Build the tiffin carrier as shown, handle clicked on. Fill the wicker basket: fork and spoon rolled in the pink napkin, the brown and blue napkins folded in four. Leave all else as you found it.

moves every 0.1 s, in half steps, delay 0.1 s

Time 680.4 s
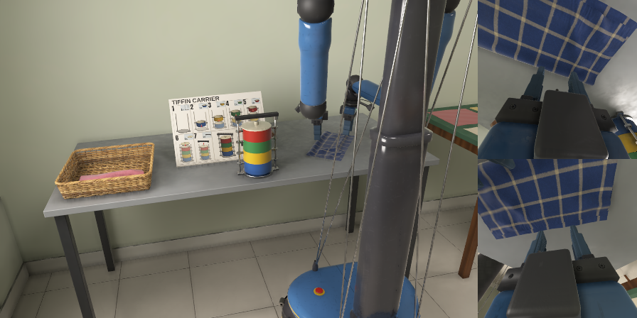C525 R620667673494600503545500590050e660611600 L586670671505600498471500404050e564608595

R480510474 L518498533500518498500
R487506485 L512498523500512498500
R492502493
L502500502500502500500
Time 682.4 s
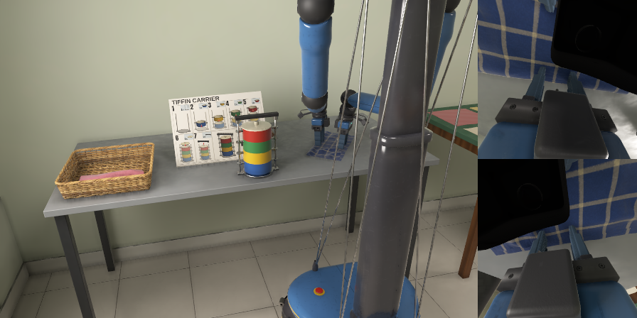C525 R614682668494600503545500589046e659611599 L590682680506600497456500410046e567603607

hold
hold
hold
hold
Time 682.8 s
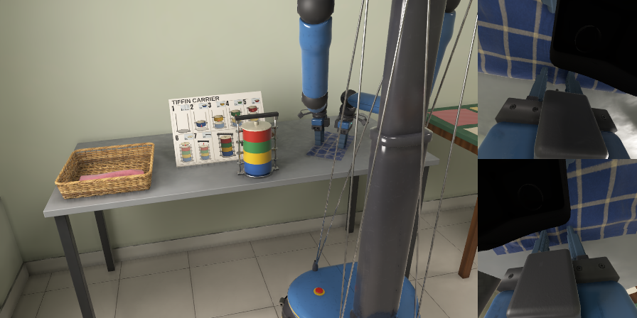C525 R614682668494600503545500589038e659611599 L590682680506600497455500411038e568603607

R500502500500500500492 L498504498500498500492
hold
hold
hold
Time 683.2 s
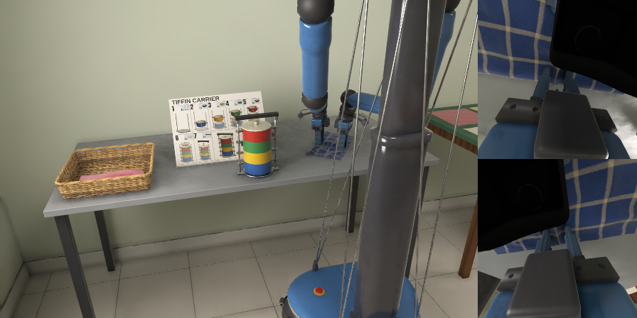C525 R614682668494600503545500589030e659611599 L590682680506600497456500410030e567603606

R502502500500500500492 L500504500498500500492
hold
R500502500500500500497
R500502500500500500490
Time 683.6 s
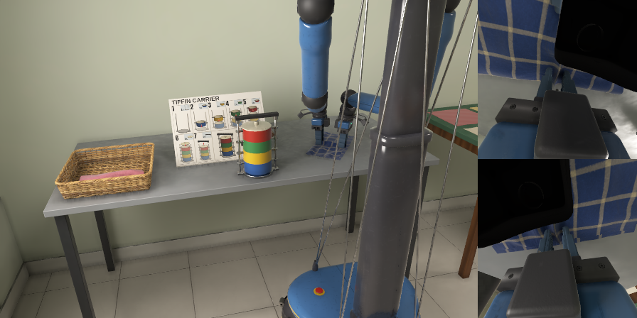C525 R614682668494600503545500589020e659611599 L590682680506600497456500410022e568603607

L500504498500500500492
hold
hold
hold
R500502500498500500495 L498504498500500498494
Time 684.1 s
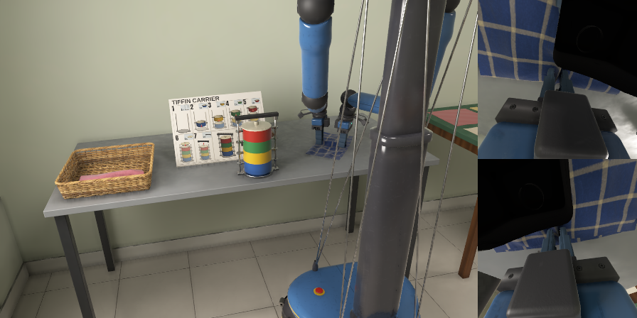C525 R614682668494600503545500589013e659611599 L590682680506600497456500410014e568603607

hold
L500504500498500500500
hold
R500502500500500500495 L500504498500500500495
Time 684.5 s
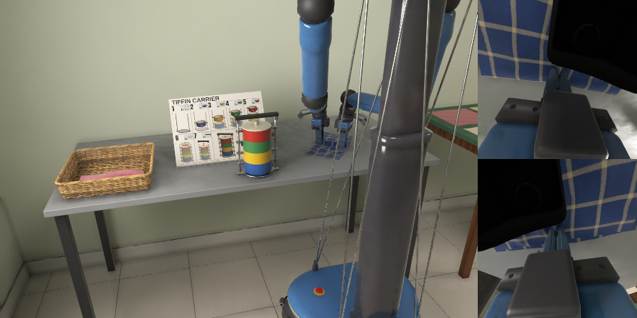C525 R614682668494600503545500589006e659611599 L590682680506600497455500410007e567603607

hold
hold
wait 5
R500500500500500502510
R502496500500500502524
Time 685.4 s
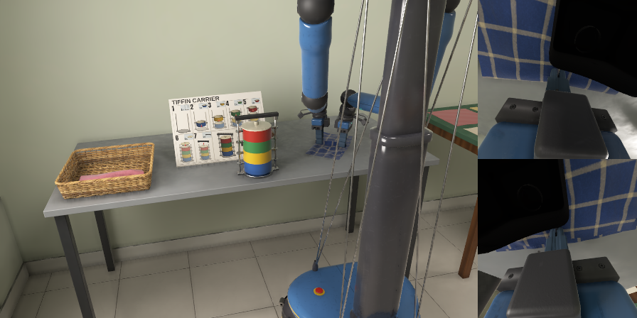C525 R614682668494600503545500589002e659611599 L590682680506600497455500410003e567603606

R504494498502500504500
R506492498504500506527
R510496495505500508500
R515500493507500511500
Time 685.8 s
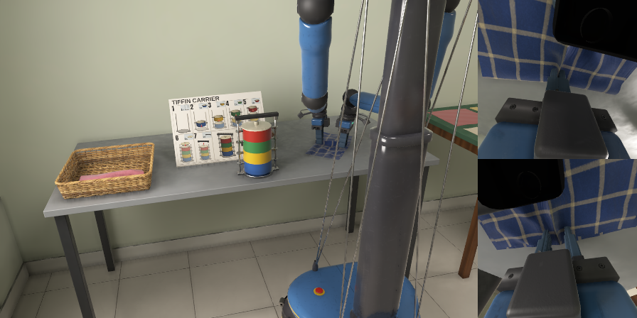C525 R615681667491600504545501589034e660611597 L590682680506600497455500410003e567603606

R513504493505500508500
R508504497504500506500
R502506500
R500508500
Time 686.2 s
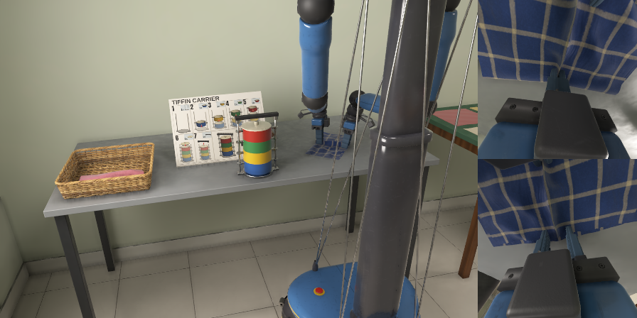C525 R617681666485599508545500589034e664611592 L590682680506600497455500410003e567603606

hold
R500504500498500500493
hold
hold
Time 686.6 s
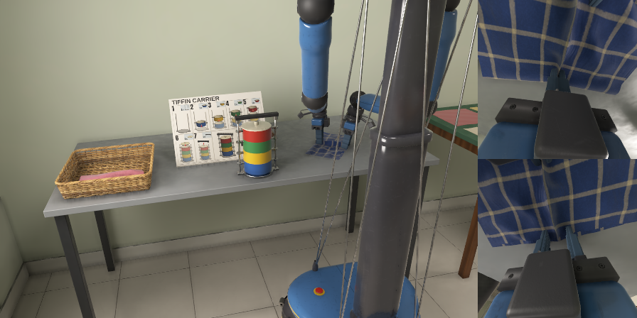C525 R617681666484598508545500589034e663611592 L590682680506600498455500410003e567603606

hold
R500504498500500500493
hold
hold
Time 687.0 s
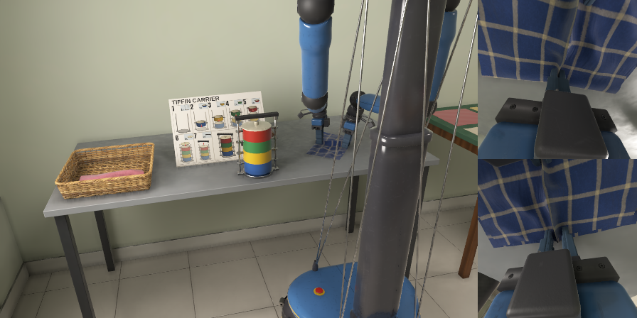C525 R617681666484598508545500589021e664611592 L590682680506600497455500410003e567603606

hold
R502504500500500500493
hold
hold
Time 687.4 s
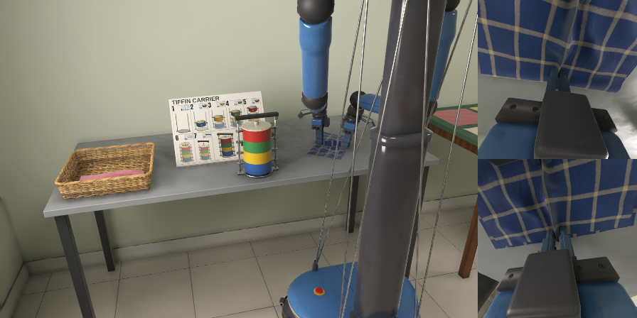C525 R617681666484598508545500589013e664611592 L590682680506600498455500410003e567603606

hold
hold
hold
R500504498
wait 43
R500504500498500500495
hold
hold
R500504498500500500504
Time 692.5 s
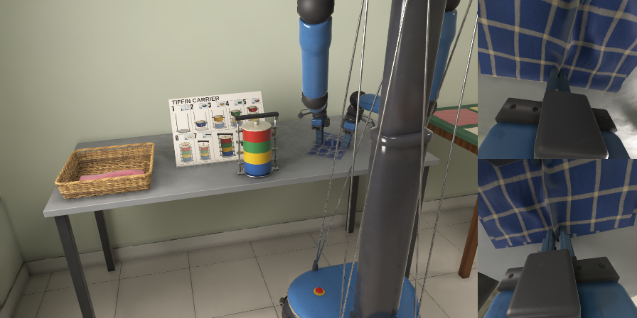C525 R617681666484598508545500589013e663611592 L590682680506600497455500410003e567603606

R502504498500500500508
hold
hold
R500504500
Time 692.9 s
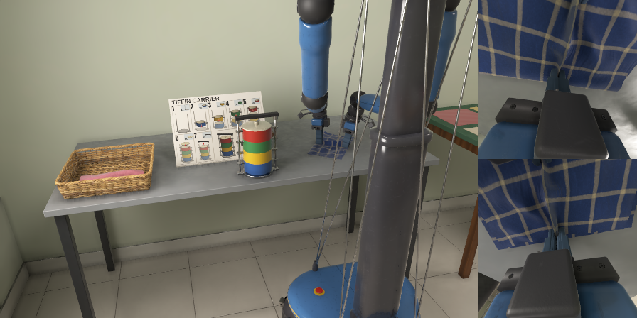C525 R617681666484598508545500589007e664611592 L590682680506600497455500410003e567603606

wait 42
R500504500500500500495
hold
hold
hold
hold
hold
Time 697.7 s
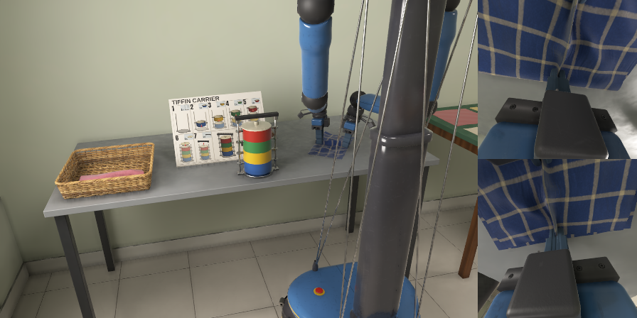C525 R617681666484598508545500589003e664611592 L590682680506600498455500410003e567603606

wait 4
R500498500 L498496498
R500488500 L498488498
R500476500 L500476500
R502466498 L500466500
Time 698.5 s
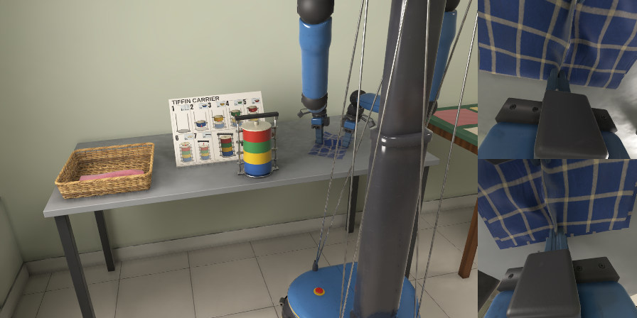C525 R617680666484598508545500589003e664611592 L590680680506600497455500410003e567604606

R502458498 L500458500
R500452500 L500450500
R500446500 L500446500
R500446500 L500448500
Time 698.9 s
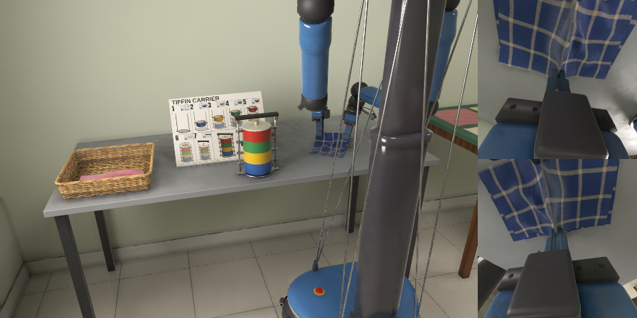C525 R617670666484598508545500589003e664611591 L590670680506600497456501410003e567604604

R500466500 L500468500
L500488500
hold
hold
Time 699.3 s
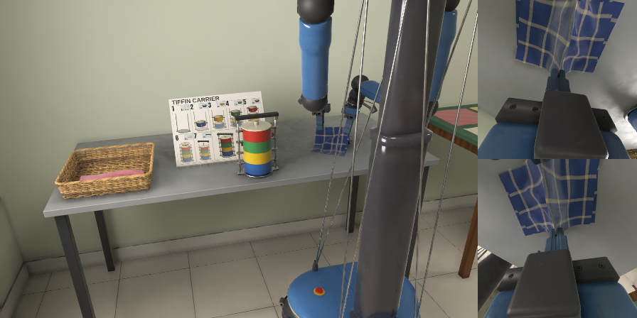C525 R617664666484598508545500589003e664611591 L590664680506600497455500410003e567604604

hold
R500472500 L500474500
R500446500 L500446498
R500436500 L500436498
R500438498 L500438498
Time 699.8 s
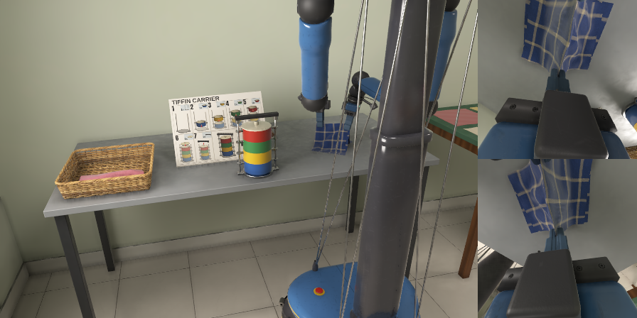C525 R617660666484598508545500589003e664611591 L590660680506600497455500410003e567604604

R500442496502496498500 L500440494502498498500
R499448492506492496500 L497446484506494496500
R499456482508488495500 L494458467508488497500
R500466470510482495500 L491468453508480497500
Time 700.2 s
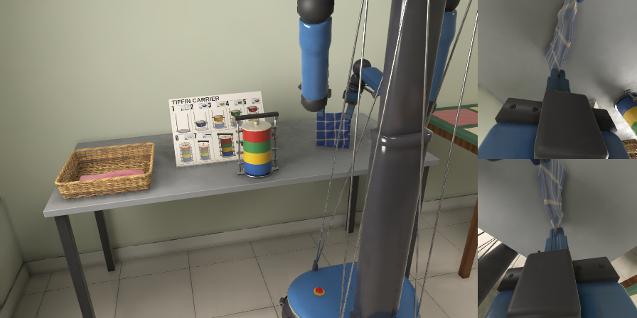C525 R617646665485598510543497590003e663611593 L590646678508600500457503410003e566605602

R499476460510474497500 L491476437510474497500
R497482456510468497500 L490482423510470497500
R498488452508466497500 L490488415508466497500
R498490452508464499500 L490492413506464498500
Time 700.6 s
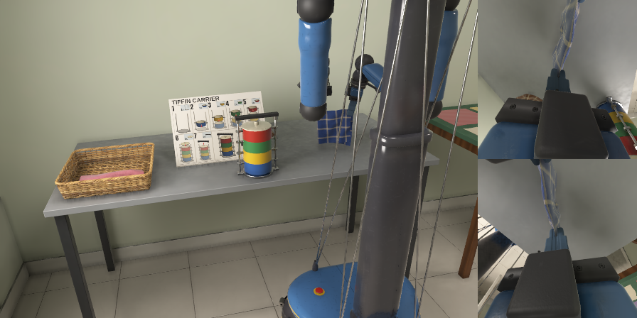C525 R617640659486598515529490595003e667611587 L588640667509599508472510405003e563610587

R496492452506464500500 L492494415506464500500
R494496451504466500500 L492496415504466500500
R491498455502468500500 L494498419502468500500
R493500459502470500500 L495500427502470500500
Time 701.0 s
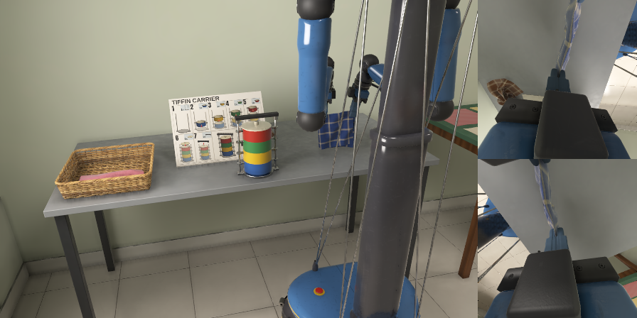C525 R616638648483597516502484599003e673610580 L586638648507598516499516401003e557611567

R494500469502476500500 L496500448502478500500
R495500480500486500500 L499500466500486500500
R497500490498494500500 L501500484
R500500498
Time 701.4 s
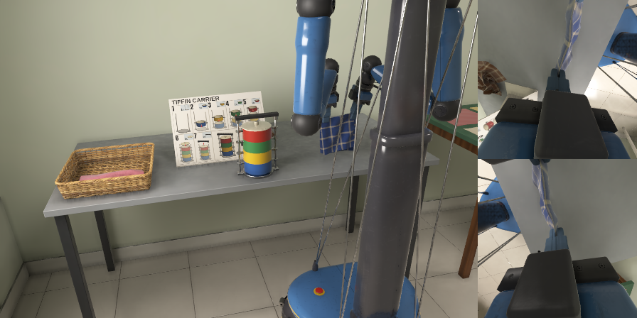C525 R615638639480597514482482597003e677609577 L585638634503598519519518403003e551610556

hold
hold
L500500498500498498500
hold
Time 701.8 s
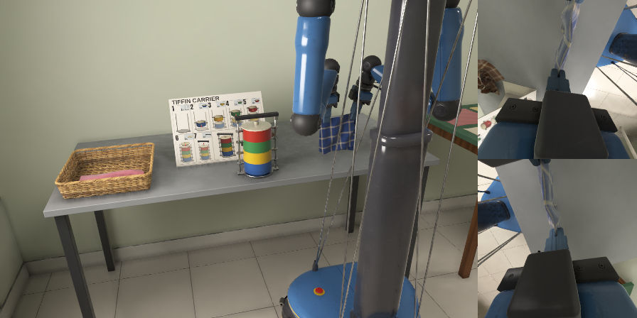C525 R615638639480597513481483597003e677609577 L585638633503598518519517403003e551610556

R500494500e502492498 L498494500500500500500e500494500
R500478500e502478498 L498478502e500480502
R500462500e500464498 L500462502e500464502
R500454500e500458500 L500454500e500458502
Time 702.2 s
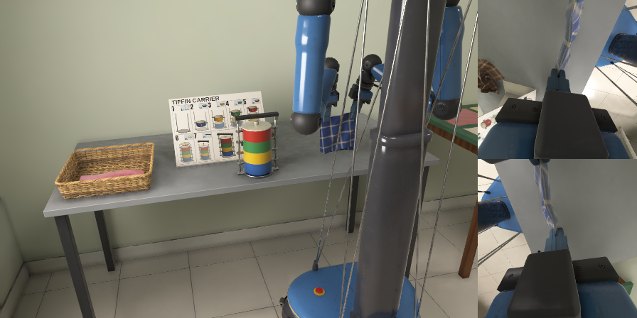C525 R615637639480597513481483597003e677607577 L585637633503598518520517403003e551608555

R500452500e500458500 L500452498e500458502
R500458500e500458500 L500458498e500458500
R500470500e502460496 L500470500e498460498
R500486500 L500486500
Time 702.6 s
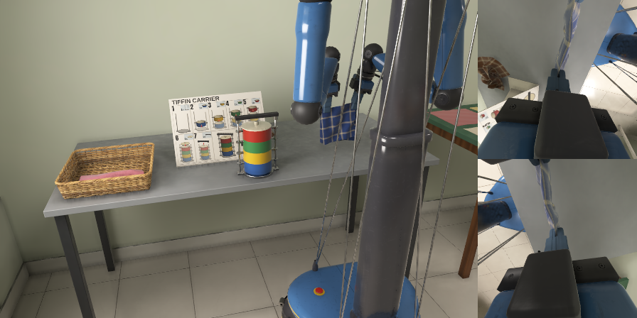C525 R615627639480597513481483597003e677598577 L585627633503598518520517403003e551599556

hold
hold
hold
hold
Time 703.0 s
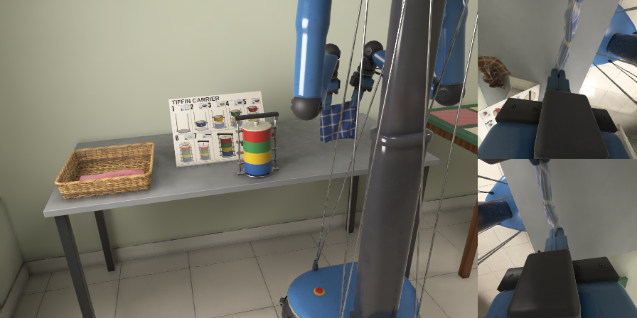C525 R615624639480597513481483597003e677595577 L585624633503598518520517403003e551596555

hold
hold
hold
hold
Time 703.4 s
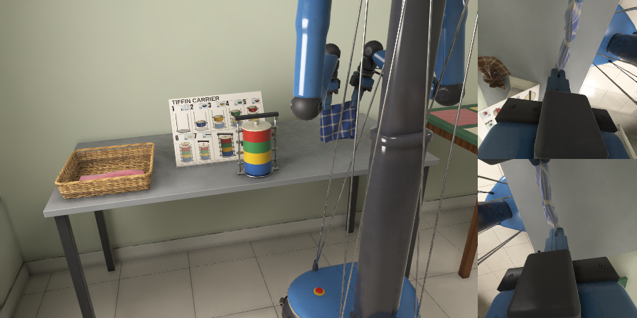C525 R615624639480597513481483597003e677595577 L585624633503598518520517403003e551596555

hold
hold
hold
hold
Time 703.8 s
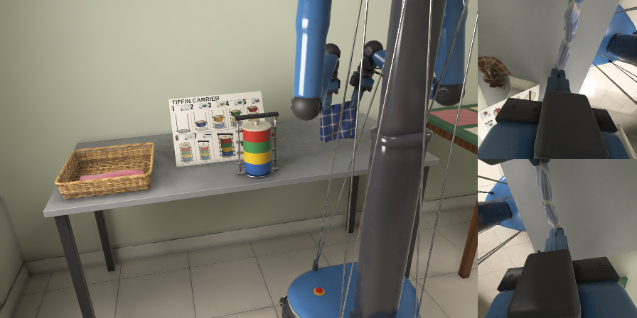C525 R615624639480597513481483597003e677595577 L585624633503598518520517403003e551596555

hold
hold
hold
hold
B498501500
